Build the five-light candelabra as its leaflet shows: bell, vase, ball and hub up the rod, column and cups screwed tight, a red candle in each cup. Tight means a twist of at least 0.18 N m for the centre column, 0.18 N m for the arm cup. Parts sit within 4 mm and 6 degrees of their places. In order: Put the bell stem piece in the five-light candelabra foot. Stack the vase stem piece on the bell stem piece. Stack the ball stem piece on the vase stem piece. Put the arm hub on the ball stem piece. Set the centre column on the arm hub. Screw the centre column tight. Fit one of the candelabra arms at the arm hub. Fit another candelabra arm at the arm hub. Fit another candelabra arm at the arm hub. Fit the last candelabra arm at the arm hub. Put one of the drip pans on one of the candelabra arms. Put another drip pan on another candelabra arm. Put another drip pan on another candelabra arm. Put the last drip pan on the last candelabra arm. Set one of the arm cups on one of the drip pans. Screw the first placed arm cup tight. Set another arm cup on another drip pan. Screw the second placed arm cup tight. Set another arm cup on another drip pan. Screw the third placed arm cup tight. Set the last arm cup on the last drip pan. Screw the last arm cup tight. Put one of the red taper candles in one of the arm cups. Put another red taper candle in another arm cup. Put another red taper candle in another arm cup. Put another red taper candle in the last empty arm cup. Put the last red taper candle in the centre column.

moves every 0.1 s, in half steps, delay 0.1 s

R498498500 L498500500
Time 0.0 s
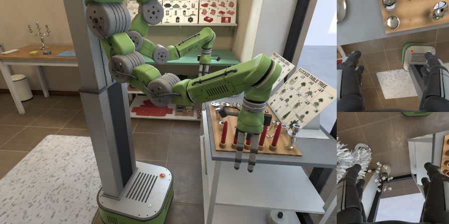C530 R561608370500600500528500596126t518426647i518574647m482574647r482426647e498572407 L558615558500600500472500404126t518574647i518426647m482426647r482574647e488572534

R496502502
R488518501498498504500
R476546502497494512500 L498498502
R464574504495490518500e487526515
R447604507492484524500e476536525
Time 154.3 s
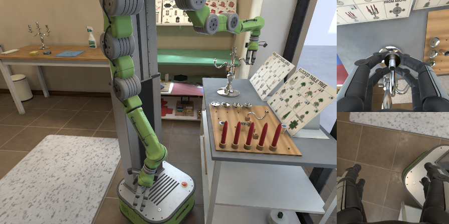C530 R465705406462592487485508599126t518426647i518574647m482574647r482426647e457584443 L645604604500600500476500403005t519510646i518489646m482490646r482511646e584533557

L489500511502504498500e496504506
L481502521502508498500e488518507
Re496502504 L479512519e488526507
L487512511500502498500e494514506
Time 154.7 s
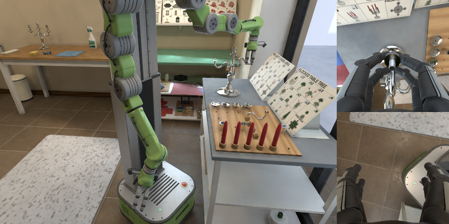C530 R465706406462592487485508599126t518426647i518574647m482574647r482426647e458583442 L643605605501600501473501404005t519510646i518489646m482490646r482511646e582534557

L494508504
hold
hold
hold
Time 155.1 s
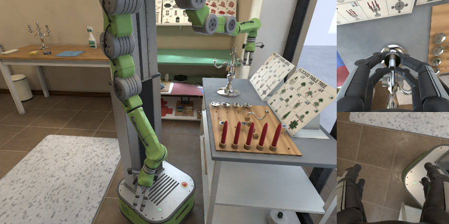C530 R465705406462592487485508599126t518426647i518574647m482574647r482426647e458583442 L642607607502600500472501404005t519510646i518489646m482490646r482511646e581536558

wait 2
L496496498
hold
L496498498
hold
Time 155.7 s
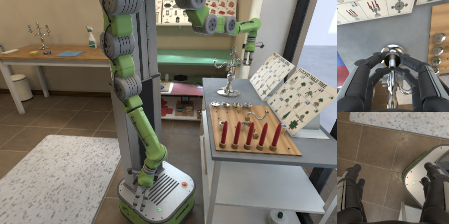C530 R465705406462592487485508599126t518426647i518574647m482574647r482426647e458583442 L642607607502600501472501404005t519510646i518489646m482490646r482511646e581536558

hold
L498498500
L498500502
L496504502
L496508500
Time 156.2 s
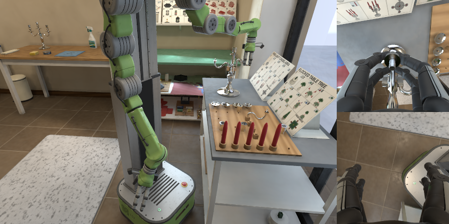C530 R465705406462592487485508599126t518426647i518574647m482574647r482426647e458583442 L642607607502600501472501404005t519510646i518489646m482490646r482511646e581536558

L496512500
L496510500
L496506500
hold
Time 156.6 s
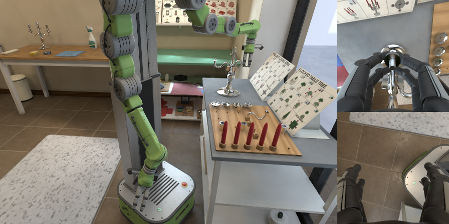C530 R465705406462592487485508599126t518426647i518574647m482574647r482426647e458583442 L641610608501600501472501404005t519510646i518489646m482490646r482511646e581537558

hold
hold
L496508498
L496518498
L498520500
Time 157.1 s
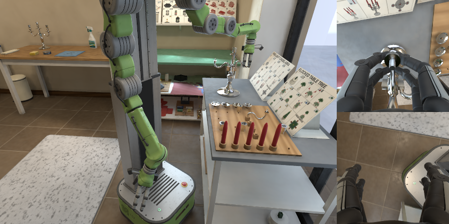C530 R465705406462592487485508599126t518426647i518574647m482574647r482426647e458583442 L641611608502600501472501404005t519510646i518489646m482490646r482511646e581538558

L498512500
L498506498
hold
hold
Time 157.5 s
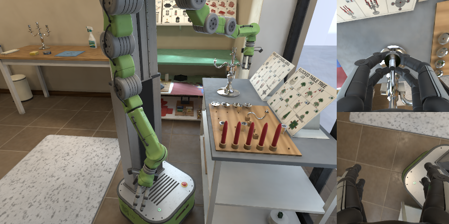C530 R465705406462592487485508599126t518426647i518574647m482574647r482426647e458583442 L641614608501600500472501404005t519510646i518489646m482490646r482511646e582538559

hold
L498498500
L498500500
hold
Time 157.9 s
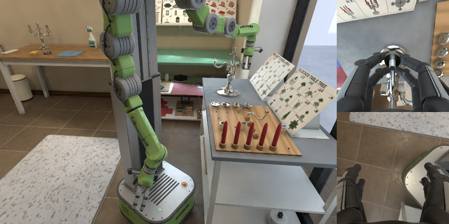C530 R465705406462592487485508599126t518426647i518574647m482574647r482426647e458583442 L641615608502600501472501404005t519510646i518489646m482490646r482511646e582538559

Lt500482490i500527486m500527484r500473485
L496498498t500494497i500510496m500510496r500490496
Lt500501500i500499500m500499500r500501500
Lt500501500m500499500r500501500
Lt500501500i500498500m500499500r500501500
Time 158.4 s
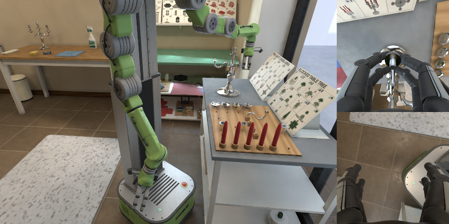C530 R465705406462592487485508599126t518426647i518574647m482574647r482426647e458583442 L641615608502600501472501404008t519511646i518488646m482488646r482512647e581539558

Lt500502500i500498500m500499500r500502500
L498498500t500505500i500495500m500495500r500506500
Lt500507500i500494500m500492500r500507500
Lm500494500
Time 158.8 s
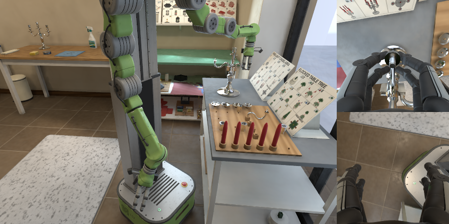C530 R465705406462592487485508599126t518426647i518574647m482574647r482426647e458583442 L641615608502600501472501404014t519514646i518485647m482486646r482515647e582538559

Lr500503500
Li500499500
hold
hold
L498472498
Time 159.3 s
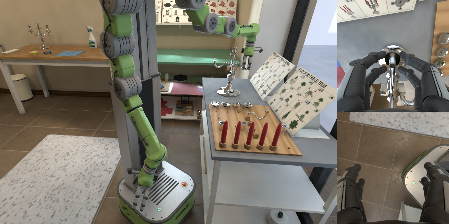C530 R465705406462592487485508599126t518426647i518574647m482574647r482426647e458583442 L641615608502600501472501404024t519520646i518480647m482480646r482520647e582538559

L498446498
L496432498
L496430494t500502500i500498500m500498500r500502500
L495428482
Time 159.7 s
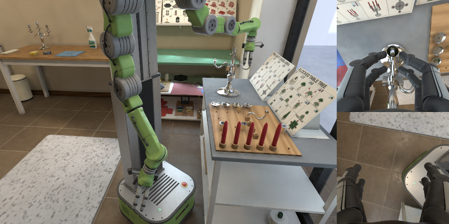C530 R465705406462592487485508599126t518426647i518574647m482574647r482426647e458583442 L641605607502600501472501404024t519520646i518480647m482480646r482520647e581536558

L496428464500498502500e493486478
L496436434500496502500e486502461
L496446410e481504447
Re498502502 L493470391498496502500
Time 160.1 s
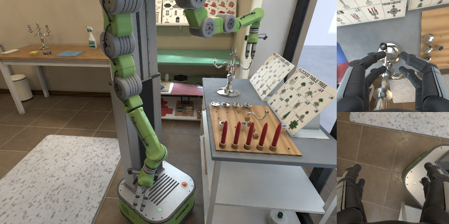C530 R465705406462592487485508599126t518426647i518574647m482574647r482426647e458583442 L641591598502600502474502404028t519522646i518478647m482478646r482522647e578534552

L493492385498494502500
L493516385498494502500
L495526387498496502500
L495542391496496502500
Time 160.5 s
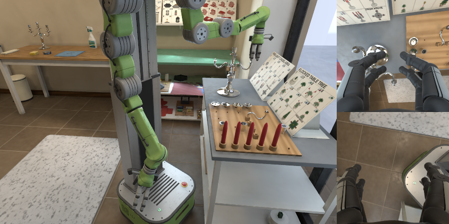C530 R465705405462592487485508599126t518426647i518574647m482574647r482426647e458583442 L640590575502600502477502403028t519522646i518478647m482478646r482522647e572538539

L495550393496494502500
L495556397498494502500
L495560399
L494564403498496500500
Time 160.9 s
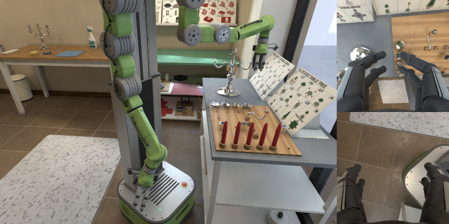C530 R465705406462592487485508599126t518426647i518574647m482574647r482426647e458583442 L639601553501600501481501402028t519522646i518478647m482478646r482522647e567544528

L494564405498494500500
L494566407
L494568407498496500500
L494570409498496500500
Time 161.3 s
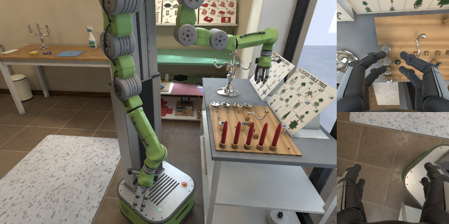C530 R465705406462592487485508599126t518426647i518574647m482574647r482426647e458583442 L639615534500600501484501401028t519522646i518478647m482478646r482522647e563550520

L494570411500494500500
L494572411
L496570414498496498500
L497558428498496498500
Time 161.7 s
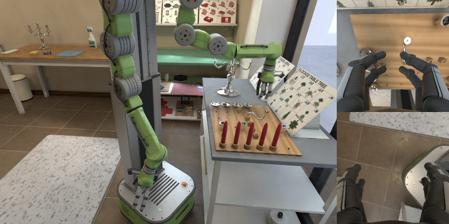C530 R465705406462592487485508599126t518426647i518574647m482574647r482426647e458583442 L638632513500600501487501401028t519522646i518478647m482478646r482522647e562556513

L496544444498496498500
L496524468
hold
L498498500
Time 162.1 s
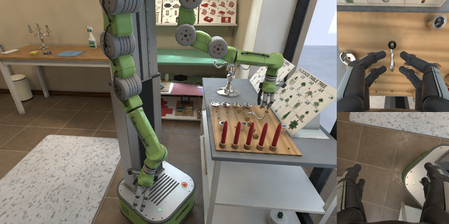C530 R465705406462592487485508599126t518426647i518574647m482574647r482426647e458583442 L637638505500600501489501401028t519522646i518478647m482478646r482522647e562558510

hold
hold
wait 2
L500500502
hold
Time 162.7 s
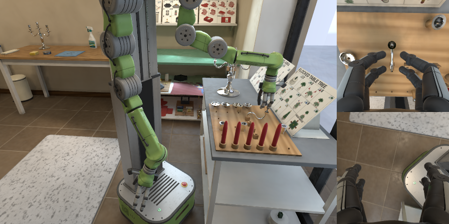C530 R465705406462592487485508599126t518426647i518574647m482574647r482426647e458583442 L637638505500600500489500401028t519522646i518478647m482478646r482522647e562558510

hold
hold
L498512500
L496530502
L496550502500498500500
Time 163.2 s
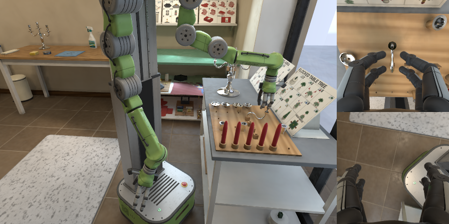C530 R465705406462592487485508599126t518426647i518574647m482574647r482426647e458583442 L638639505500600500489500401028t519522646i518478647m482478646r482522647e563558510

L498560502500498500500
L498564502
L498560502t500498500i500503500m500502500r500496500
L496548500t500495500i500505500m500505500r500494500
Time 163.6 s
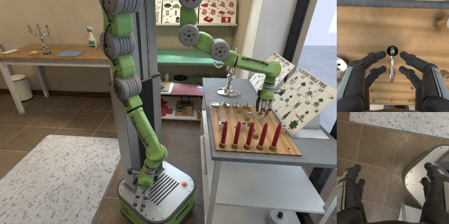C530 R465705406462592487485508599126t518426647i518574647m482574647r482426647e458583442 L637651505499600500490500400028t519522646i518478647m482478646r482522647e566561510

L496532500i500505500
L496516500t500496500i500505500m500505500r500494500
Lt500496500i500505500m500505500r500494500
Lt500496500i500505500m500505500r500494500
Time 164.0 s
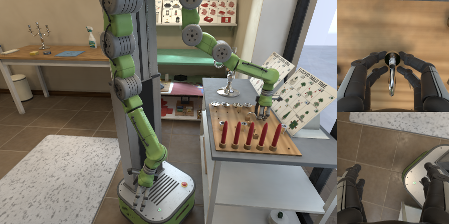C530 R465705406462592487485508599126t518426647i518574647m482574647r482426647e458583442 L637659505500600500490500401018t519517646i518483647m482483646r482516647e568563510

Lt500496500i500505500m500505500r500494500
Lt500496500i500505500m500505500r500494500
Lt500496500i500501500m500501500r500499499
Lt500496498i500507497m500507497r500491496
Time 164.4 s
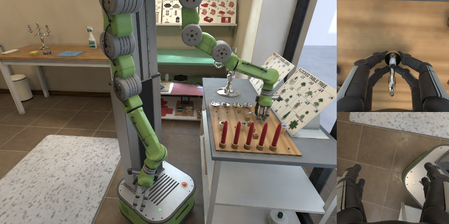C530 R465705406462592487485508599126t518426647i518574647m482574647r482426647e458583442 L637659505500600500490500400009t519512647i518487648m482487647r482512648e568563510

Lt500487494i500522490m500521490r500478489
Lt500479488i500534480m500533481r500466480
Lt500476487i500536477m500536478r500463476
Li500535478
L498486502
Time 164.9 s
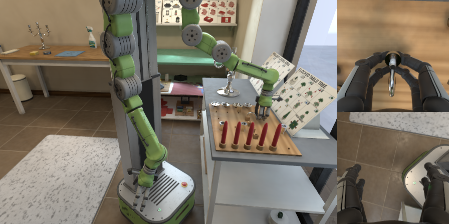C530 R465705406462592487485508599126t518426647i518574647m482574647r482426647e458583442 L637659505500600500490500400006t519510646i518489646m482489646r482510647e568563510

L498474500m500534479
L498458500
L498448500e486494501
L498452500
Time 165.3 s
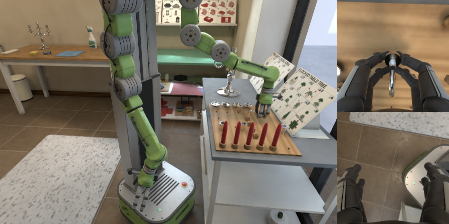C530 R465705406462592487485508599126t518426647i518574647m482574647r482426647e458583442 L637655505500600500490500400005t519510646i518489646m482489646r482510647e566562510

L498466500
L498482500
hold
hold
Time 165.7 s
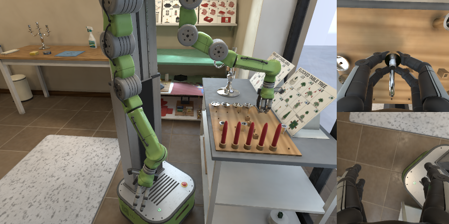C530 R465705406462592487485508599126t518426647i518574647m482574647r482426647e458583442 L637647505500600500490500401005t519510646i518489646m482489646r482510647e564561510

hold
L498472504500490500500
L495444510500480500500
L496422528500464500500
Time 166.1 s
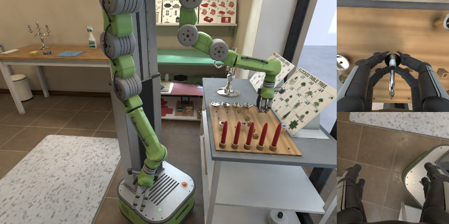C530 R465705406462592487485508599126t518426647i518574647m482574647r482426647e458583442 L637646506500600500492500400005t519510646i518489646m482489646r482510647e563561510

L493414548500452502500
L492416566500444502500
L489424577500444500500
L488434587500444500500
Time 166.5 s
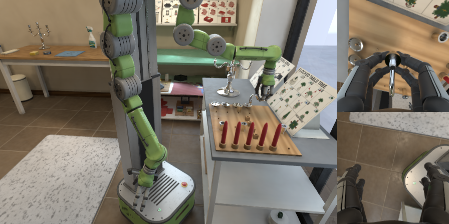C530 R465705406462592487485508599126t518426647i518574647m482574647r482426647e458583442 L636629514500600500523500403005t519510646i518489646m482489646r482510647e560555513

L488442593500444502500
L488450597500444502500
L488454599500442502500
L487456601500442502500
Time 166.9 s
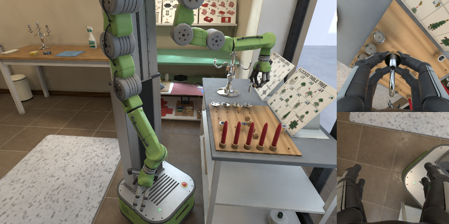C530 R465705406462592487485508599126t518426647i518574647m482574647r482426647e458583442 L634617533500600500559500420005t519510646i518489646m482489646r482510647e559549519

L487460601502444500500e510482535
L488464599502446500500e510486535
L488464595502448500500e514468537
Re500502502 L488468585502456500500e516436535
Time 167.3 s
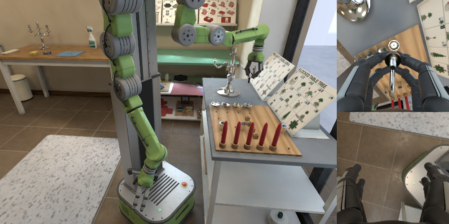C530 R465705406462592487485508599126t518426647i518574647m482574647r482426647e458583442 L632609554500600499587500450005t519510646i518489646m482489646r482510647e560545526

L489478569502466500500e510436529
Re500502500 L489488539500480498500e505462516
L495492516
hold
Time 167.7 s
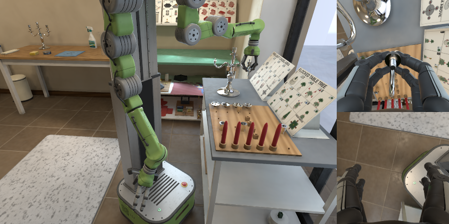C530 R465705406462592487485508599126t518426647i518574647m482574647r482426647e458583442 L631605568500600499596499474005t519510646i518489646m482489646r482510647e563534532

hold
hold
hold
B498503500
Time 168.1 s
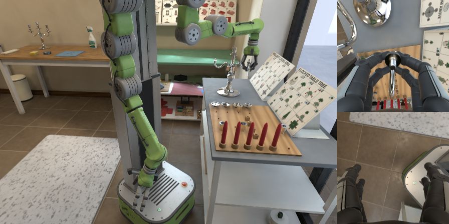C530 R465705406462592487485508599126t518426647i518574647m482574647r482426647e458583442 L630605569501600500597499474005t519510646i518489646m482489646r482510647e562534532

B491513500
B482525500
B476533500
B476533500
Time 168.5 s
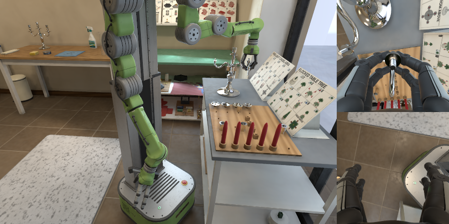C530 R466706410463592488485507599126t518426647i518574647m482574647r482426647e459583448 L631604572501600501596499474005t519510646i518489646m482489646r482510647e563534538

B483524500
hold
hold
L498488472504500500500
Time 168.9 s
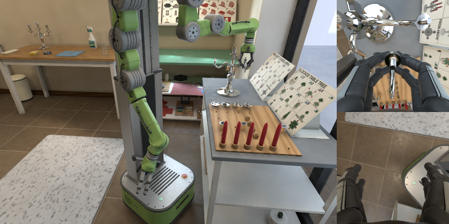C530 R467704426462592486485509598126t518426647i518574647m482574647r482426647e460583460 L632606590501600498597499474005t519510646i518489646m482489646r482510647e564534551

hold
hold
hold
hold
